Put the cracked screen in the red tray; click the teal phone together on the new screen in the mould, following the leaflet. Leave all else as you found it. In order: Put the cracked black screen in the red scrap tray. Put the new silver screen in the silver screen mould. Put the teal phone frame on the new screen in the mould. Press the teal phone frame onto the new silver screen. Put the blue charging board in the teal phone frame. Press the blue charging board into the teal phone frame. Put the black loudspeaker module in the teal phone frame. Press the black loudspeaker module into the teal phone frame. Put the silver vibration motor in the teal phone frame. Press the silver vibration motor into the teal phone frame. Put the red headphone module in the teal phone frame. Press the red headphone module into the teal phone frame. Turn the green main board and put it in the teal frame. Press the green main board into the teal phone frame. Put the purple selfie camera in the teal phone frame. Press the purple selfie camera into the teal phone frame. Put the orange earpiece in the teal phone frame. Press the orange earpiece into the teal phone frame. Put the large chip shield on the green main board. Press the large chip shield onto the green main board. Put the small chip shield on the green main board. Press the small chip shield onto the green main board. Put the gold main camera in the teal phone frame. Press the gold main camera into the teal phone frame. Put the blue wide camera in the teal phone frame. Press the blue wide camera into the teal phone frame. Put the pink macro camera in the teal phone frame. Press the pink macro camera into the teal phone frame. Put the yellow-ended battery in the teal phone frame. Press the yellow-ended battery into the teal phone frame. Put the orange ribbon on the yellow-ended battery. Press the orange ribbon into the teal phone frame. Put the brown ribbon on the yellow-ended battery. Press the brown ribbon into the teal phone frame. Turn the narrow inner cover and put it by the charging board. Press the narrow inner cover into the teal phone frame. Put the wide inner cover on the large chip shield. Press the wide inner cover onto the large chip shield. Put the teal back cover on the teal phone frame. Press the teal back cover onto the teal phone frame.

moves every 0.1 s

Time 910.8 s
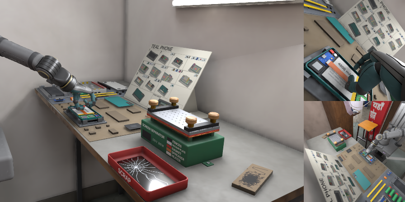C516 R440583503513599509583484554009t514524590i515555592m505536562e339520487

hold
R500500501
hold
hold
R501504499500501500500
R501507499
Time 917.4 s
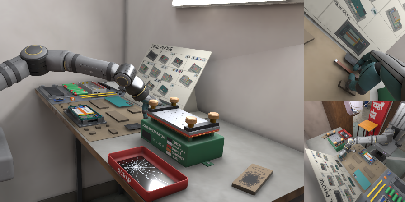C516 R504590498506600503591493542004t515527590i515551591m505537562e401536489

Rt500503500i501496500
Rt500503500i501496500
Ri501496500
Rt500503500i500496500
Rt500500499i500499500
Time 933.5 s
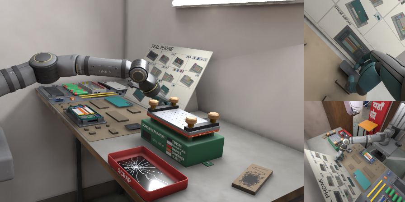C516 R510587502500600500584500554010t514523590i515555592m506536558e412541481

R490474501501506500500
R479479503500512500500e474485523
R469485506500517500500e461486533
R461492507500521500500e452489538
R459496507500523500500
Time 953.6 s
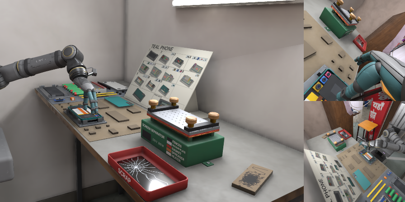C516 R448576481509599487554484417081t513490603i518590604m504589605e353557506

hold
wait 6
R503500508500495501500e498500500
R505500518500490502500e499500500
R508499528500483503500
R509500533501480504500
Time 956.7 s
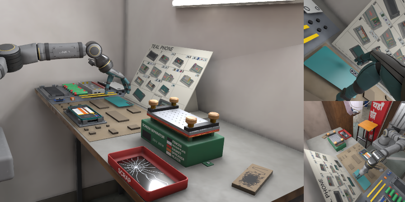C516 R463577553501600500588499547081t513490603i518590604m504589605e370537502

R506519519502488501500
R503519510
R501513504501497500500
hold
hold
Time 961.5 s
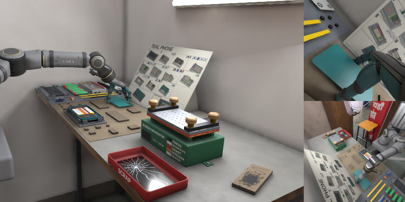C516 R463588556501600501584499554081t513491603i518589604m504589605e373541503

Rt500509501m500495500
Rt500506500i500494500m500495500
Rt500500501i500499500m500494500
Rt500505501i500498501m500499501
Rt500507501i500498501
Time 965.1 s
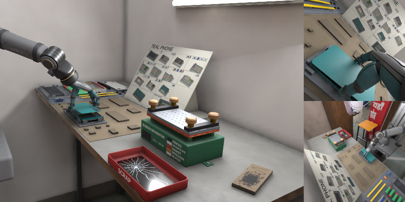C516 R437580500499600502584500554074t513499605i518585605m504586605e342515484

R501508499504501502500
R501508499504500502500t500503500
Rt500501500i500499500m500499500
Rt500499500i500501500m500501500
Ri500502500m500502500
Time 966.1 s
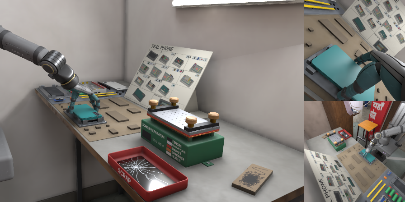C516 R438583500497600506584499554081t512492604i518589604m504589605e344513483

hold
Rt500499500
hold
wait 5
R501495499
R501491499499500500500
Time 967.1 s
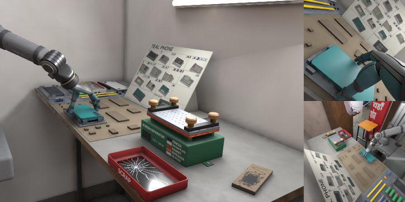C516 R438582500497600506584499554081t512490603i518589604m504589605e344513483

R501488501496500498500
R501489502494500497500
R501492502494500497500
hold
hold
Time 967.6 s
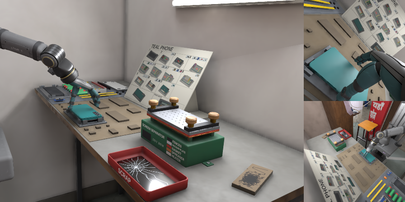C516 R438578501500600500584500554081t512490603i518589604m504589605e341516484

Rt500507501i500493501m500497500
Rt500512501i500487501m500492500
Rt500514501i500485501m500488500
Rt500505500i500494500m500488500
Rt500504500i500496500m500495500
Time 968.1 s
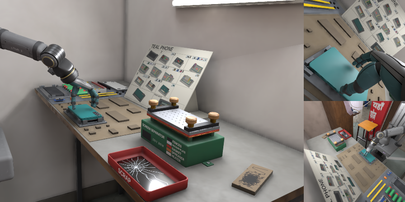C516 R438578501500600500584500554060t513503605i518575605m504576605e341516484

Rt500503500m500495500
Rt500504500i500496500m500499500
Rt500502500i500499500m500498500
Rt500502500i500498500
Rt501500500i500501500m500499500
Rt500499500m500499500
Rt500499500
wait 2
R500505499
R500510499500499500500
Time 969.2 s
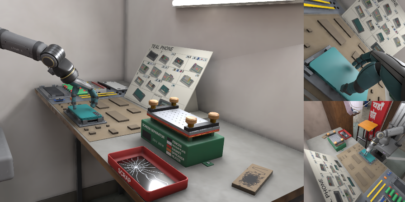C516 R438579501500600500584500554054t513506605i518573605m504573605e341516484

R500513498
R501512499
R500511499
R501512499
R500512499t500501500
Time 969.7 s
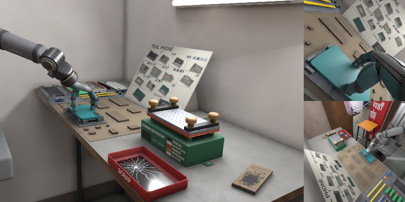C516 R438581500501600500584499554055t513505604i518572605m504572605e342515484

R500512499m499500501
R500513499
Rm499501501
hold
R500511499t500502501
R500506499i500501501
R500500499m499501502
R500495499500500501500t500502500
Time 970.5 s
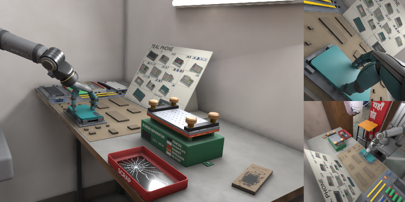C516 R438581500501600500584500555054t513506605i517573606m503573605e342515484

R501491499t500502500i501500500
Rt500504500i500498500m500498500
R501494500t500511499i500492499m501495498
Rt500498500i500500499m501500499
Ri500502500
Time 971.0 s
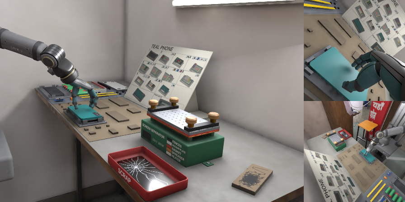C516 R438579500500600500584500554044t513513605i518569605m503570605e341515484

Rt500493500
R501499499
R501491500t500493500i500506500m500506500
R500480501t500488500i500511500m500511500
R497470505t500485499i500514499m500516500
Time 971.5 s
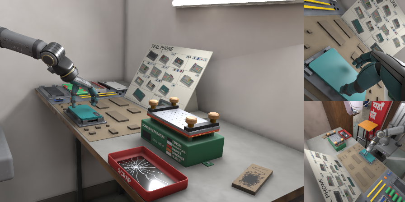C516 R438576500500600500584500554065t513501605i518578606m504578606e341515484

R493464510t500489498i500511498
R484464521
R476465532
R470469540i500501500e475520503
R470473541e477520503
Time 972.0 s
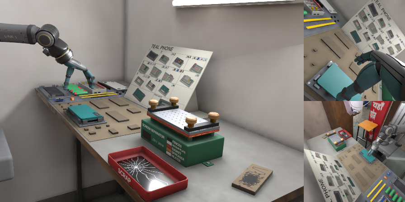C516 R430561510500600500584500554081t513490603i518589604m504590605e332520484

R475481534
R482487525
R491493514
hold
hold
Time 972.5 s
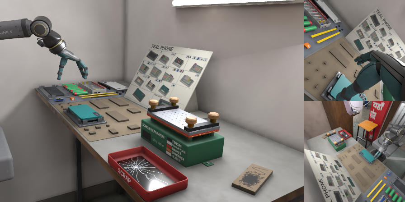C516 R422555520500600500584500554081t513490603i518589604m504590605e328525484

hold
hold
hold
hold
hold
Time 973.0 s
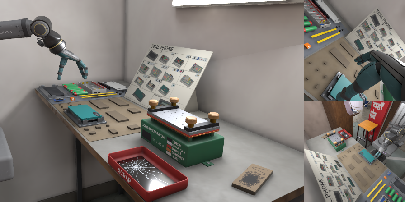C516 R422555520500600500584500554081t513490603i518589604m504590605e328524484

hold
hold
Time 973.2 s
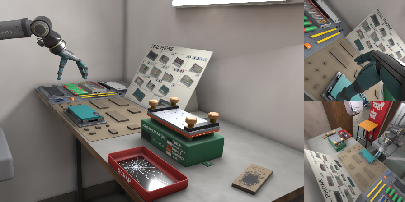C516 R422555520500600500584500554081t513490603i518589604m504590605e328524484

hold
hold
hold
hold
hold
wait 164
done
